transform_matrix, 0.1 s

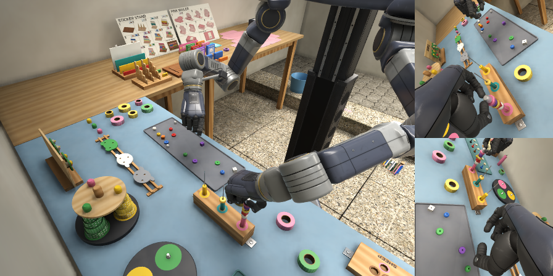R 472 -162 943, 2 2 -100, 62 78 3, 10, tips 17 29 106, 18 66 108, 7 43 74, -10 40 66, -22 39 59. L 583 144 942, 0 -2 -100, 3 100 -2, 0, tips 17 -36 105, 18 -57 108, 6 -45 63, -10 -43 56, -22 -41 51. Base. Camera 907 356 1444, -53 -58 -62, -74 67 0
right matrix: -0.783 0.622 0.020 0.472 0.623 0.782 0.018 -0.162 -0.004 0.027 -1.000 0.943; gripper: 0.010; thumb: 0.017 0.029 0.106; index: 0.018 0.066 0.108; middle: 0.007 0.043 0.074; ring: -0.010 0.040 0.066; little: -0.022 0.039 0.059
left matrix: -0.999 0.034 0.001 0.583 0.034 0.999 -0.022 0.144 -0.001 -0.022 -1.000 0.942; gripper: 0.000; thumb: 0.017 -0.036 0.105; index: 0.018 -0.057 0.108; middle: 0.006 -0.045 0.063; ring: -0.010 -0.043 0.056; little: -0.022 -0.041 0.051
base: 0.000 0.000 0.000

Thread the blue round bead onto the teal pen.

right matrix: -0.782 0.622 0.020 0.472 0.623 0.782 0.018 -0.162 -0.004 0.027 -1.000 0.942; index: 0.018 0.065 0.108; little: -0.021 0.039 0.059
left matrix: -1.000 0.031 -0.001 0.583 0.031 0.999 -0.021 0.144 0.000 -0.021 -1.000 0.941; gripper: 0.002; thumb: 0.017 -0.034 0.105; index: 0.018 -0.058 0.108; middle: 0.006 -0.045 0.062; ring: -0.010 -0.043 0.055; little: -0.021 -0.041 0.052
